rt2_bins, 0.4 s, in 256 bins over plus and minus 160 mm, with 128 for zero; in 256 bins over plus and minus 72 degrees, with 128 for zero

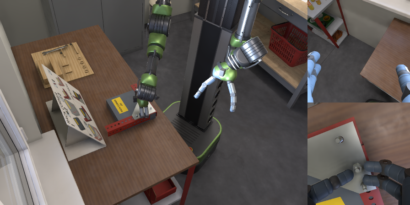R 519 -16 66, 1 1 -100, 58 81 1, 14, tips 0 -16 129, 12 16 131, -12 13 129. L 512 339 412, 62 16 -77, 12 -99 -11, 126, tips 0 75 145, 12 -74 147, -12 -74 147. Base. Camera 1267 600 1229, -54 -39 -74, -63 78 4

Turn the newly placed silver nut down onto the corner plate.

0 128 131 128 128 128 200 224 128 128 128 128 128 128 128 129 129 128 128 128 128 128 128 0 128 128 128 128 128 128 128 128 128 128 128 128
